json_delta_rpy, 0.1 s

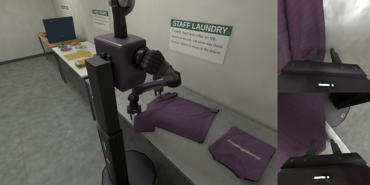R 152 56 818, 6 7 -100, -79 62 0, 46. L 519 154 820, 9 0 -100, 1 100 0, 46. Base. Camera -429 -747 1693, 52 66 -54, 77 -64 -4

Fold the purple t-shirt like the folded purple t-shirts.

{"right": {"grip": 0.28}, "left": {"grip": 0.28}}
